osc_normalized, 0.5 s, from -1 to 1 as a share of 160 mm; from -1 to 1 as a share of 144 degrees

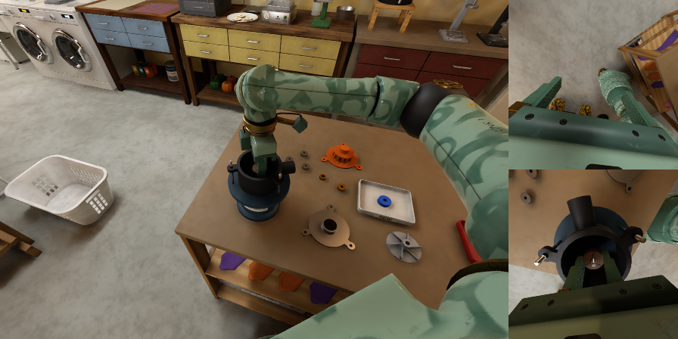R 466 -191 161, -1 0 -100, -98 20 1, 32. L 405 401 358, 0 0 -100, 0 -100 0, 110. Base. Head -23 48. Camera 123 -31 574, 61 -26 -75, -39 -92 0

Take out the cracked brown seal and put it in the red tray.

[-0.021, -0.016, 0.299, 0.000, 0.000, 0.000, 0.57, 0.000, 0.000, 0.000, 0.000, 0.000, 0.000, -1.00, 0.000, 0.000, 0.000, 0.000, 0.000]
